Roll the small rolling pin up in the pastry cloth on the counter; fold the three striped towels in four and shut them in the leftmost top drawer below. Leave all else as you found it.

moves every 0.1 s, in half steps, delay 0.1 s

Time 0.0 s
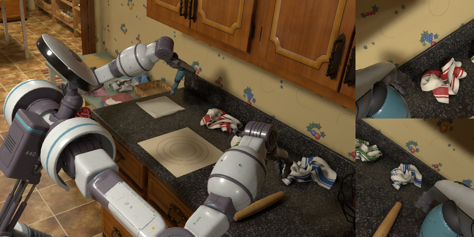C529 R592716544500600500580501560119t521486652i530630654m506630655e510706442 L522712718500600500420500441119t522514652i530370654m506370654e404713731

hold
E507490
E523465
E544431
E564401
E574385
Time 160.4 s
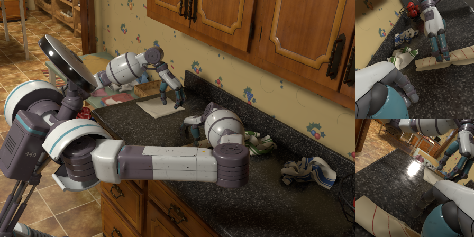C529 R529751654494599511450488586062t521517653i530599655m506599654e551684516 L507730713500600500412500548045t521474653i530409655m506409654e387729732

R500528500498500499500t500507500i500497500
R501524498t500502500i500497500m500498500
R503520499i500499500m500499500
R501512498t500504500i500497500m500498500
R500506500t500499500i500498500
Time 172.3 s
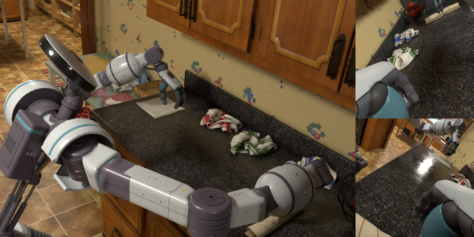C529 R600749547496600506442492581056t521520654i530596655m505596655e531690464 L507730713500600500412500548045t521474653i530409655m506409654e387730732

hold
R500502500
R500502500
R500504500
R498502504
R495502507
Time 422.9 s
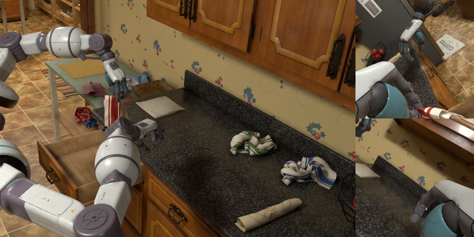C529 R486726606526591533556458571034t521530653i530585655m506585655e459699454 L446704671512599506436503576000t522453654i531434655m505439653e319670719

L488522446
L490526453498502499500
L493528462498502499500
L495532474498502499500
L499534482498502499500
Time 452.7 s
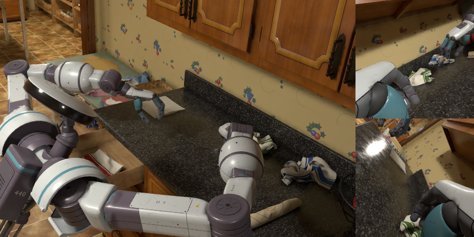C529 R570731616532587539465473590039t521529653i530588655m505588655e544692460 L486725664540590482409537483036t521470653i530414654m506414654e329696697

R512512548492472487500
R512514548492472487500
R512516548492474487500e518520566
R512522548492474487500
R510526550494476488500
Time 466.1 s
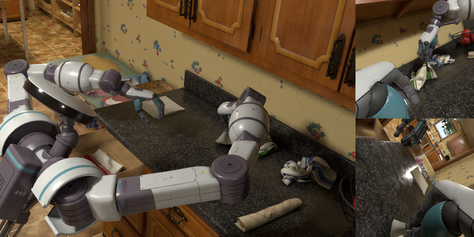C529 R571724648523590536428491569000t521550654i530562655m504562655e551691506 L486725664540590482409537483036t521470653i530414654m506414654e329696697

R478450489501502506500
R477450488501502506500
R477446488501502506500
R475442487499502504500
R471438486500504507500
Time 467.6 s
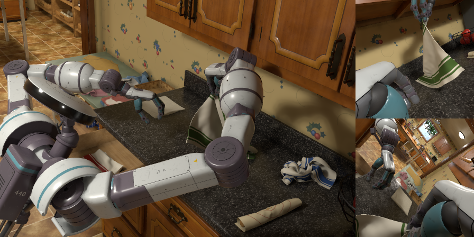C529 R549676637513593536436481574000t521550654i530562655m504562655e544669498 L486725664540590482409537483036t521470653i530414654m506414654e329696697

R465422484501502506500
R466426485501502506500
R469428485501504506500
R471432486
R471432486499502504500
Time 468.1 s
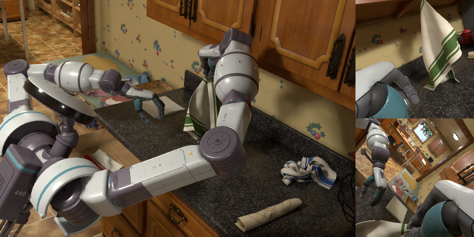C529 R541658633510593536438478576000t521550654i530562655m504562655e540660497 L486725664540590482409537483036t521470653i530414654m506414654e329696697

R471434486499502504500
R474440488501502506500
R476444489501502506500
R478448489
R480452490500502503500
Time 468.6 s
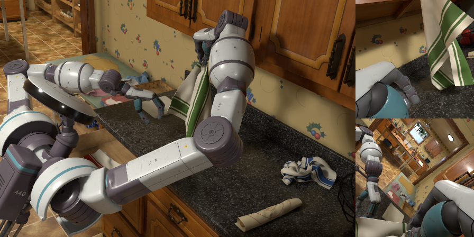C529 R534640630507593536441475577000t521550654i530562655m504562655e536652497 L486725664540590482409537483036t521470653i530414654m506414654e329696697

R482458491500502503500
R489474494
R496490499
hold
hold
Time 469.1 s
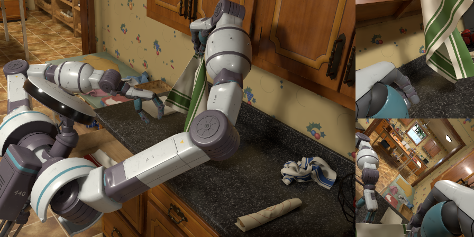C529 R530631628506593536443474578000t521550654i530562655m504562655e533648498 L486725664540590482409537483036t521470653i530414654m506414654e329696697

R500500500
hold
R498500499
hold
hold
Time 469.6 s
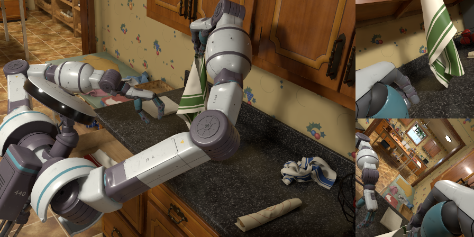C529 R530631628506593536443474578000t521550654i530562655m504562655e533648498 L486725664540590482409537483036t521470653i530414654m506414654e329696697

hold
R498500499
hold
hold
hold
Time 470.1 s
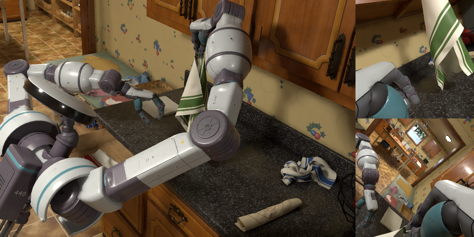C529 R530632628506593536443474578000t521550654i530562655m504562655e533648497 L486725664540590482409537483036t521470653i530414654m506414654e329696697

hold
hold
hold
hold
hold
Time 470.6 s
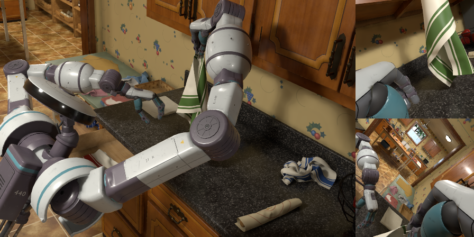C529 R530632628506593536443474578000t521550654i530562655m504562655e533648497 L486725664540590482409537483036t521470653i530414654m506414654e329696697

hold
hold
hold
hold
hold
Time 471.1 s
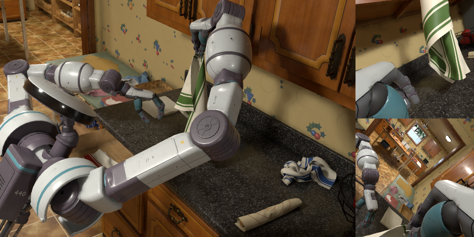C529 R530632628506593536443474578000t521550654i530562655m504562655e533648497 L486725664540590482409537483036t521470653i530414654m506414654e329696697

hold
hold
hold
hold
hold
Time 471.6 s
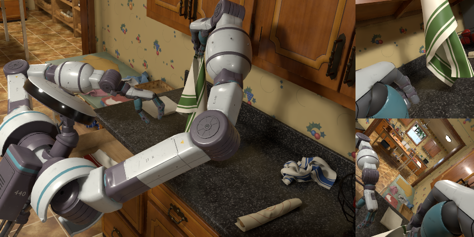C529 R530632628506593536443474578000t521550654i530562655m504562655e533648497 L486725664540590482409537483036t521470653i530414654m506414654e329696697

hold
hold
hold
hold
hold
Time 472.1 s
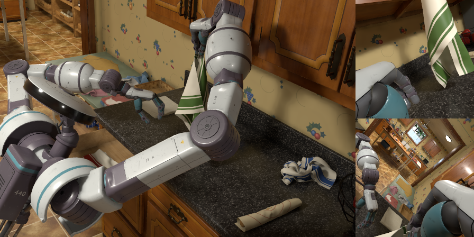C529 R530632628506593536443474578000t521550654i530562655m504562655e533648497 L486725664540590482409537483036t521470653i530414654m506414654e329696697

hold
hold
hold
hold
hold
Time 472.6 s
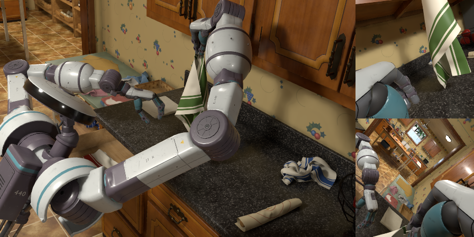C529 R530632628506593536443474578000t521550654i530562655m504562655e533648497 L486725664540590482409537483036t521470653i530414654m506414654e329696697

hold
hold
hold
hold
hold
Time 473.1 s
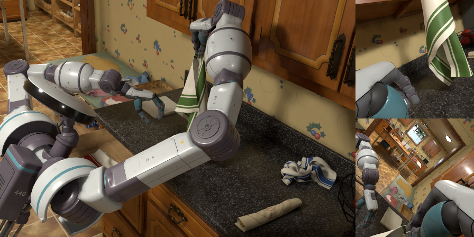C529 R530632628506593536443474578000t521550654i530562655m504562655e533648497 L486725664540590482409537483036t521470653i530414654m506414654e329696697

hold
hold
hold
hold
hold
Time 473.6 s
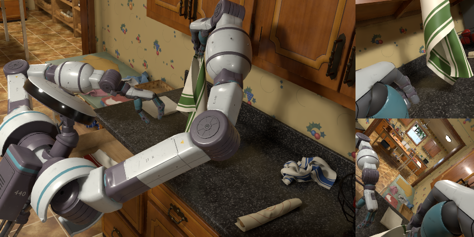C529 R530632628506593536443474578000t521550654i530562655m504562655e533648497 L486725664540590482409537483036t521470653i530414654m506414654e329696697

hold
hold
hold
hold
hold
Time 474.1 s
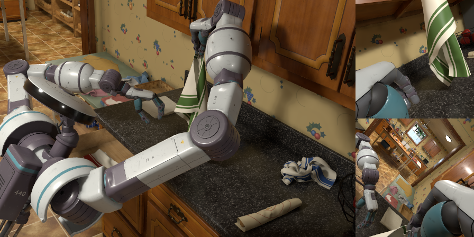C529 R530632628506593536443474578000t521550654i530562655m504562655e533648497 L486725664540590482409537483036t521470653i530414654m506414654e329696697

hold
hold
hold
hold
hold
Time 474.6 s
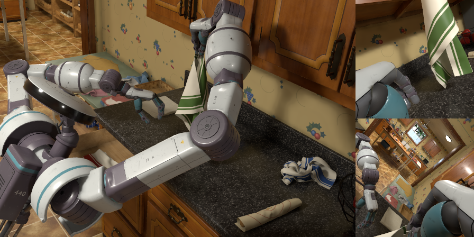C529 R530632628506593536443474578000t521550654i530562655m504562655e533648497 L486725664540590482409537483036t521470653i530414654m506414654e329696697

hold
hold
hold
hold
hold
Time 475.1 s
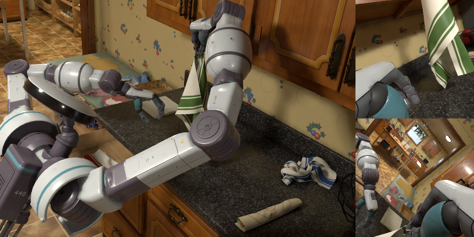C529 R530632628506593536443474578000t521550654i530562655m504562655e533648497 L486725664540590482409537483036t521470653i530414654m506414654e329696697

hold
hold
hold
hold
hold
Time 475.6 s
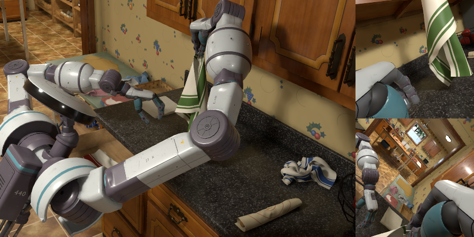C529 R530632628506593536443474578000t521550654i530562655m504562655e533648497 L486725664540590482409537483036t521470653i530414654m506414654e329696697

hold
hold
hold
hold
hold
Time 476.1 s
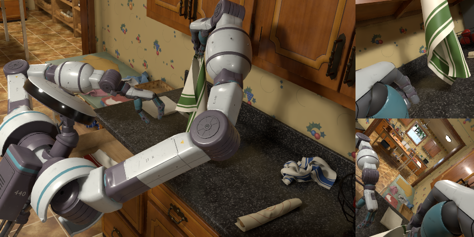C529 R530632628506593536443474578000t521550654i530562655m504562655e533648497 L486725664540590482409537483036t521470653i530414654m506414654e329696697

hold
hold
hold
hold
hold
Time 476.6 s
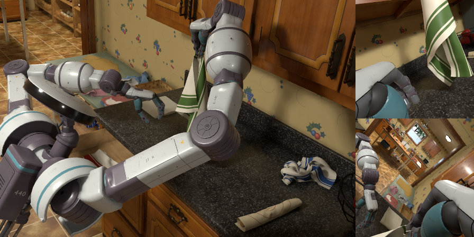C529 R530632628506593536443474578000t521550654i530562655m504562655e533648497 L486725664540590482409537483036t521470653i530414654m506414654e329696697

hold
hold
hold
hold
hold
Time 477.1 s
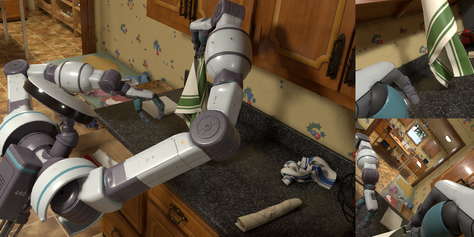C529 R530632628506593536443474578000t521550654i530562655m504562655e533648497 L486725664540590482409537483036t521470653i530414654m506414654e329696697

hold
hold
hold
hold
hold
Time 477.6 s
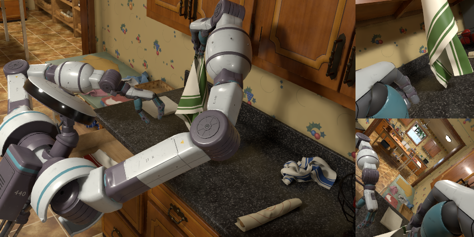C529 R530632628506593536443474578000t521550654i530562655m504562655e533648497 L486725664540590482409537483036t521470653i530414654m506414654e329696697

hold
hold
hold
hold
hold
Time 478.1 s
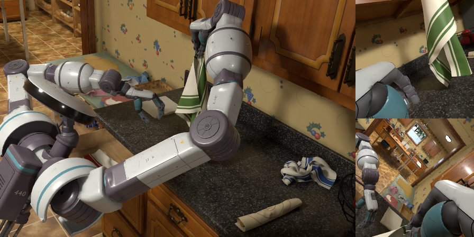C529 R530632628506593536443474578000t521550654i530562655m504562655e533648497 L486725664540590482409537483036t521470653i530414654m506414654e329696697

hold
hold
hold
hold
hold
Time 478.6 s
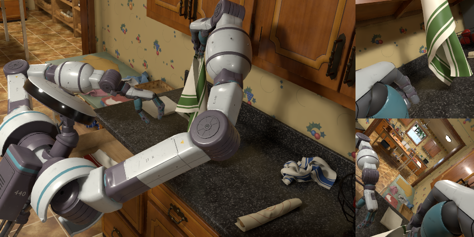C529 R530632628506593536443474578000t521550654i530562655m504562655e533648497 L486725664540590482409537483036t521470653i530414654m506414654e329696697

hold
hold
hold
hold
hold
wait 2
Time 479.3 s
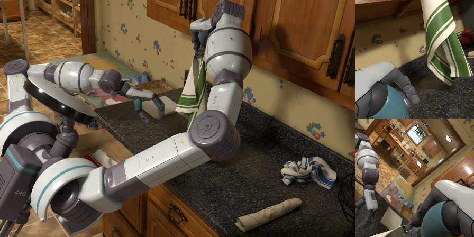C529 R530632628506593536443474578000t521550654i530562655m504562655e533648497 L486725664540590482409537483036t521470653i530414654m506414654e329696697

hold
hold
hold
hold
hold
